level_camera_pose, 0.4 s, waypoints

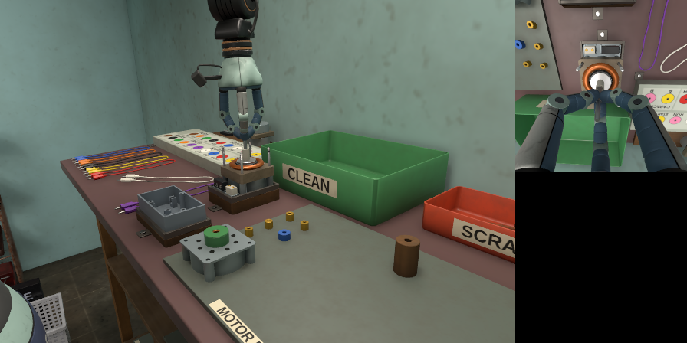R -36 156 728, 2 100 -4, -9 5 99, 1, tips 0 -11 145, 6 2 144, -7 3 144. Base. Camera 300, -1 31 95, 100 5 0
R491539432502600496491505599001t500500500i500500500m500500500 B500500500

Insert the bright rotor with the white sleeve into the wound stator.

R491541432502600496491505599015t498525483i489488491m521480479
